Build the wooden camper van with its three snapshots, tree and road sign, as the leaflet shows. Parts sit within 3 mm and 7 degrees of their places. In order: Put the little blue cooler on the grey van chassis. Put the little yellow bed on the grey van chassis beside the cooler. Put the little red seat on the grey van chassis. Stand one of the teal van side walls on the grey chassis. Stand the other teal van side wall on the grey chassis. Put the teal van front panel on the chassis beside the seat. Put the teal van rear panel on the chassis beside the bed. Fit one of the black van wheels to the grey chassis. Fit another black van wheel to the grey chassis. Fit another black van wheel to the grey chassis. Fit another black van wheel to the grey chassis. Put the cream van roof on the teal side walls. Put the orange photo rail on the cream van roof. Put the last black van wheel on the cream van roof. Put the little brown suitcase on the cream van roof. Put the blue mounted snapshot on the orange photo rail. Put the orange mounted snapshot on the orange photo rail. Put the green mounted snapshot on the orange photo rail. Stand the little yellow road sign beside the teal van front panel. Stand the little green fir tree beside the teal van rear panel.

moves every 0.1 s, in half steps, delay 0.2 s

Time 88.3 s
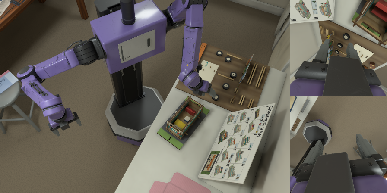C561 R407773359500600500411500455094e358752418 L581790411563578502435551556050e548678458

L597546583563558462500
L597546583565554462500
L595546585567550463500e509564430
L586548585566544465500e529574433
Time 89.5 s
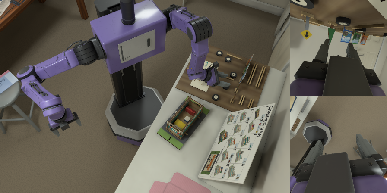C561 R407773359500600500411500455094e358752418 L612809442591542502498500600050e555702437

hold
hold
hold
L502506500
L504512501
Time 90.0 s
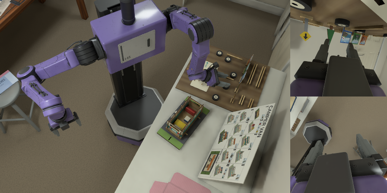C561 R407773359500600500411500455094e358752418 L612809442591542502498500600050e555703437

L506524501
L510532500
L512542501
L512546501
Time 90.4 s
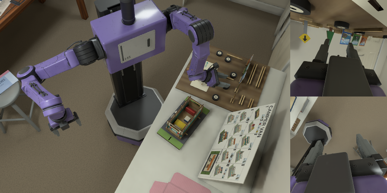C561 R407773359500600500411500455094e358752418 L612812442591542502498500600050e556704436

L512546501
L510540500
L508530500
L506520499
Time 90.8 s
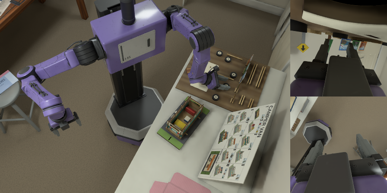C561 R407773359500600500411500455094e358753418 L615819442591542502498500600050e558713433

L502512500
L500506500500500502460
L500502500500500500460e508500502
L500500500500500500490
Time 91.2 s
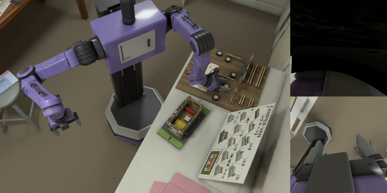C561 R407773359500600500411500455094e358753418 L615822442591542502498500600038e559716432

L500500500500500500490
L500500500500500500490
hold
L500498500
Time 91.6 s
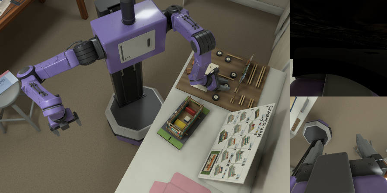C561 R407773359500600500411500455094e358752418 L615822442591542502498500600038e559716432

L500492500
L500486500
L497474495501500504500
L493466488504500509500
L483462475512502519500
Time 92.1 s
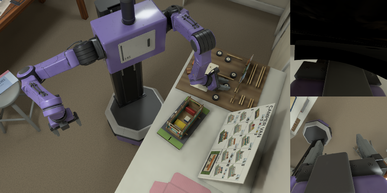C561 R407773359500600500411500455094e358752418 L615820442590543502498500600038e559714433

L474466461518504529500
L462476444523508543500
L455484431527510552500e540424572
L447490421529512558500e554440575
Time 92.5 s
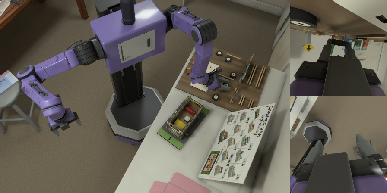C561 R407773359500600500411500455094e358752418 L612815437584554505500491600038e560702439

L444492418529514560500e565460573
L442494416528518564500
L442494416526518564500
L442496418523520565500
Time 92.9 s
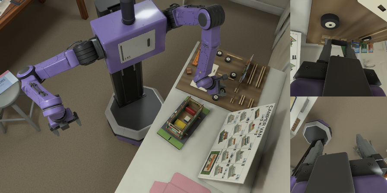C561 R407773359500600500411500455094e358752418 L603814424564576510511477597038e569694451

L442498418521520565500
L439498419521520565500
L439498419519522566500
L439498419517522566500
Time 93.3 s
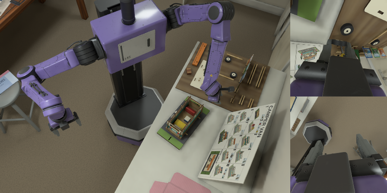C561 R407773359500600500411500455094e358752418 L595813413539591515528473592038e578696456

L439498419515522567500
L441498420513522567500
L441498422511522566500
L442502426507520563500
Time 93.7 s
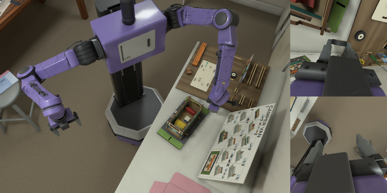C561 R407773359500600500411500455094e358752418 L584812398504597522550479584038e587710454

L446510433505518557500
L455522450503514546500
L463534466500510533500
L473542483499506520500
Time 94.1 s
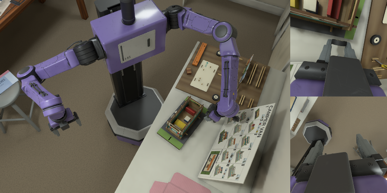C561 R407773359500600500411500455094e358752418 L576813387476593527563494578038e587724447

L481544495
L489536503
L493526504
L497516503
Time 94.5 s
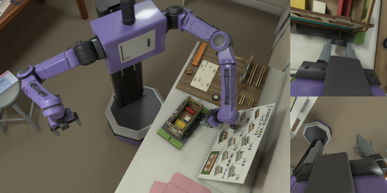C561 R407773359500600500411500455094e358752418 L572820385468591527565500576038e585731444

hold
hold
hold
hold
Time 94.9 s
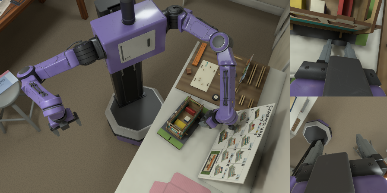C561 R407773359500600500411500455094e358752418 L572822386468591527565500576038e585732444

L499502504
L497504505500498500500
L497504505
L495504505
L495502505
L495502505
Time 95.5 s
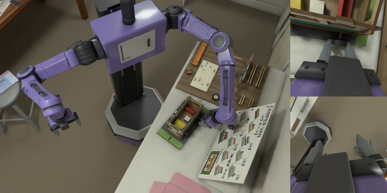C561 R407773359500600500411500455094e358752418 L572822386468591527565500576038e586731445

L495500505
L497500505
L495500505
L494500507
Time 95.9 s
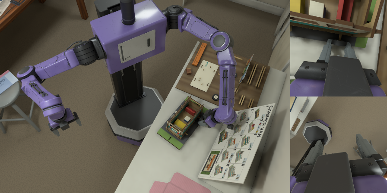C561 R407773359500600500411500455094e358752418 L571822387468591527564500576038e586731445

L490500508
L489500510
L489500510e508500508
L492500508
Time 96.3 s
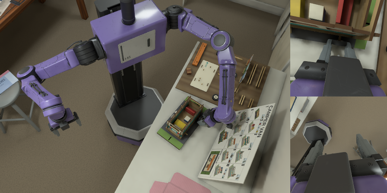C561 R407773359500600500411500455094e358752418 L570822388468591527564500576038e586730446

hold
L495500503
hold
hold
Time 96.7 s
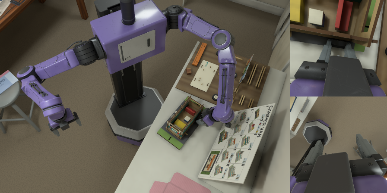C561 R407773359500600500411500455094e358752418 L568822389468591527564500576038e587730447

hold
hold
L500500500500500500513
hold
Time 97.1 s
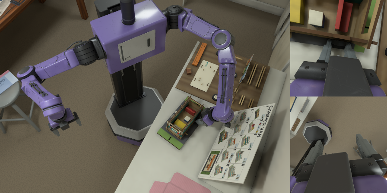C561 R407773359500600500411500455094e358752418 L568822389468591527565500576038e587730447

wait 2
L502494499
L505488497
L510474494
L514460491499500498500
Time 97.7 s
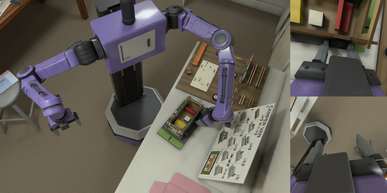C561 R407773359500600500411500455094e358752418 L568822389468591527565500576051e587730447

L522446495498498491509
L526440502495496480500
L532438514492494467500
L535442527486490455500
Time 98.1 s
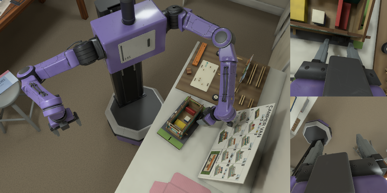C561 R407773359500600500411500455094e358752418 L571816388470592526564499577060e588725448

L536446540482488446500
L536448546479486441500
L537450550478486439500
L537452550476486439500e462398546
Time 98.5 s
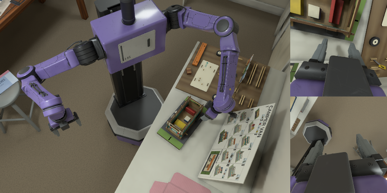C561 R407773359500600500411500455094e358752418 L576807392492598518559490580060e588709456

L537458550476486439500
L535470550473486440500
L535486550471486440500
L535500552471486440500e402438480
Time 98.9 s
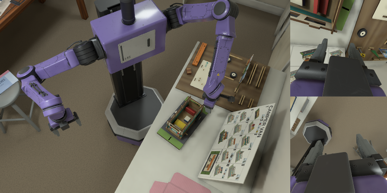C561 R407773359500600500411500455094e358752418 L581800399520598507549484586060e583697461

L533512551469486439500e389454459
L533518551469488441500e381476440
L531520551467490443500e378496425
L530520553465490442500e381520415
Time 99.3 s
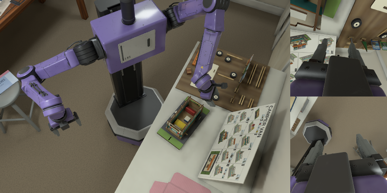C561 R407773359500600500411500455094e358752418 L587800408554584494535484592060e564685458

L528520554466492444500e404544413
L524522553465494448500e440566417
L517526549471496458500e476574428
L510530542477498468500e502576441
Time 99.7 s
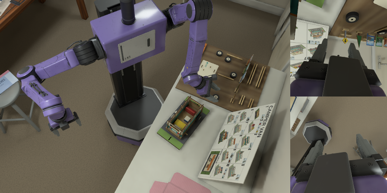C561 R407773359500600500411500455094e358752418 L592803416578561484526491596060e549690445

L507530531484500480500e517564457
L504528519491500487500e526550471
L502520511e522532485
hold
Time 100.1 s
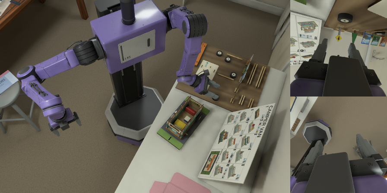C561 R407773359500600500411500455094e358752418 L594807423587544479524499597060e550700437

hold
hold
hold
L502506500
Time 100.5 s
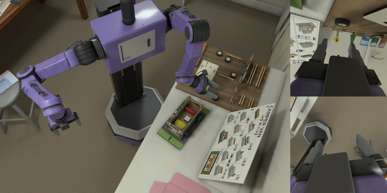C561 R407773359500600500411500455094e358752418 L594809424588542478524500597060e552702436

L504514499
L507524498
L509534498
L511542497
L511546498
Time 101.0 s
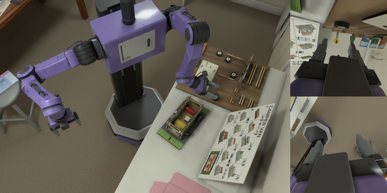C561 R407773359500600500411500455094e358752418 L595812423588542478524500597060e552705434

L511544497
L511540498e513538487
L508530500
L504522499
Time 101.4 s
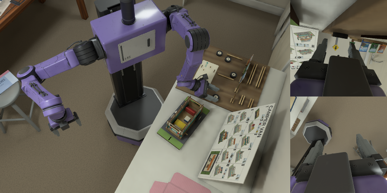C561 R407773359500600500411500455094e358752418 L597819423588542479524500597060e553712431

hold
L502506500500500500460
L500500500500500500460
L500500500500500500460
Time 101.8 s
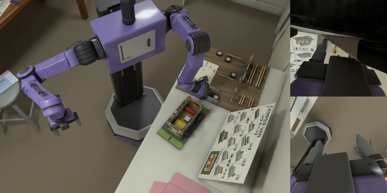C561 R407773359500600500411500455094e358752418 L597822423588542479524500597055e554715430

L500500500500500502490
L500500500500500502490
L500500500500500500490
L500498500
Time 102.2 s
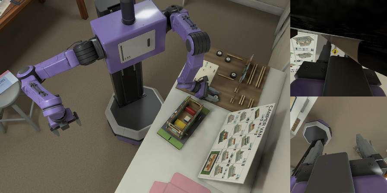C561 R407773359500600500411500455094e358752418 L597822423588542478524500597039e554715431

L500494500
L500484500
L497470495501500504500
L493456488504500507500
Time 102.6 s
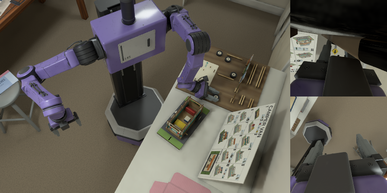C561 R407773359500600500411500455094e358752418 L597821423588542479524500597039e554714431

L484442473510500517500e525414551
L475434459519502525500e538398573
L463430442526504537500e552392593
L454428427530506546500e560404601
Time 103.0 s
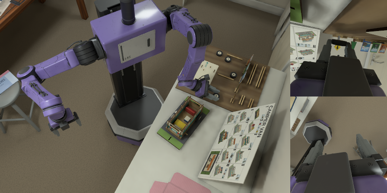C561 R407773359500600500411500455094e358752418 L596815421586547480524498597039e555707434

L446428417530508553500e564426600
L443430412532510555500e569454589
L441440412531512557500e568486566
L441450414531512557500e566512541
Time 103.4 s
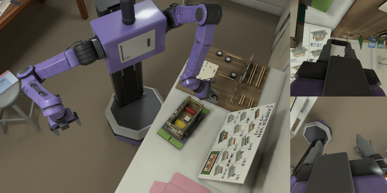C561 R407773359500600500411500455094e358752418 L588802408569572489529487595039e566690452

L439470413531512559500e561538513
L438488415529512558500e552556488
L438508415529514560500e543574465
L438522415527514560500e533588450
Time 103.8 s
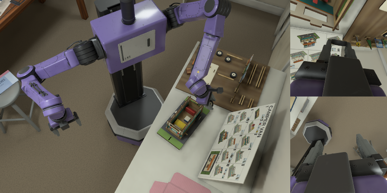C561 R407773359500600500411500455094e358752418 L578796394543590499539482590039e575693456

L440536417525514559500e521602437
L438548417525514559500e508614432
L438556417523514559500
L438560417523514559500
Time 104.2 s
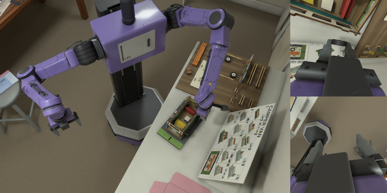C561 R407773359500600500411500455094e358752418 L569800381513599511552484584039e579708448

L441562422519512558500
L443564429517510556500
L448564442513508546500
L455564458509508537500
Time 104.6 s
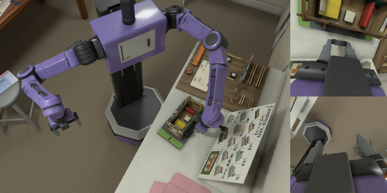C561 R407773359500600500411500455094e358752418 L560809368483596522561492579039e573729435

L464560479505504524500
L475554494503502513500
L483542502
L490530506
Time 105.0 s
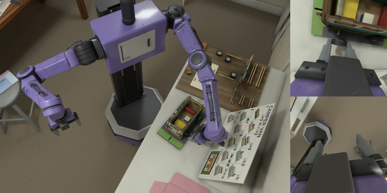C561 R407773359500600500411500455094e358752418 L554818362468591527565500576039e559748428

hold
hold
hold
hold
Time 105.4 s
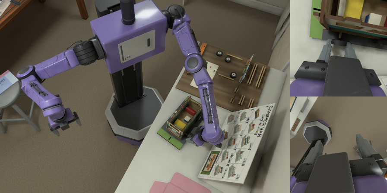C561 R407773359500600500411500455094e358752418 L552821363468591527565500576039e557751428

L500500500
hold
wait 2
L500502502
L497504503
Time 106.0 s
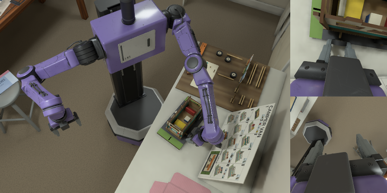C561 R407773359500600500411500455094e358752418 L552821363468591527565500576039e556751428

L497506503498502500500
L495504505
L495502503
L493502504500500500500
